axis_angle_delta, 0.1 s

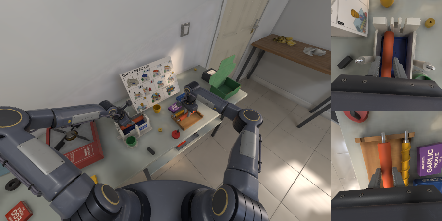R 603 -147 860, -1 0 -100, 80 60 -1, 27. L 524 223 887, 34 -25 -91, -80 -58 -14, 31. Base. Camera 52 0 1553, 64 0 -77, 0 -100 0

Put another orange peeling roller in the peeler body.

right position: -0.1 0.5 3.9; rotation: -0.04 -0.99 0.16 0.1; gripper: 2.1
left position: 0.0 0.2 3.8; rotation: -0.56 -0.37 -0.74 0.1
base: 0.0 0.0 0.0
